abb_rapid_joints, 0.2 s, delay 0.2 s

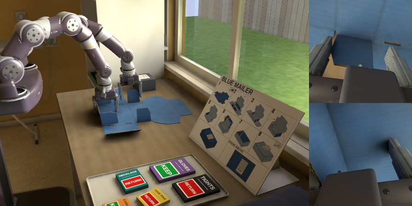R joints -25 41 29 83 17 24 -80, 436 15 17, -1 13 -99, 100 -1 -1, 94. L joints -9 56 20 57 -1 44 -81, 582 112 41, 5 0 -100, -100 0 -5, 93. Torso joints 664. Base. Camera 321 -1429 667, 23 89 -39, 97 -25 -1
T_ROB_R: MoveAbsJ [-24.9,41.5,29.3,83.3,17.3,24.1,-80.5], vmax, fine, tool0;
T_ROB_R: g_MoveTo 93.5;
T_ROB_L: MoveAbsJ [-8.6,56.0,19.6,57.0,-0.8,44.4,-80.7], vmax, fine, tool0;
T_ROB_L: g_MoveTo 92.9;
Set_torso [664.2];
Set_base [0.0,0.0,0.0];

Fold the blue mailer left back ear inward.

T_ROB_R: MoveAbsJ [-24.3,43.7,28.9,81.2,18.4,26.4,-81.9], vmax, fine, tool0;
T_ROB_R: g_MoveTo 94.0;
T_ROB_L: MoveAbsJ [-8.6,52.4,21.3,60.6,-0.3,43.4,-81.0], vmax, fine, tool0;
Set_torso [663.3];
Set_base [-0.2,0.0,0.0];
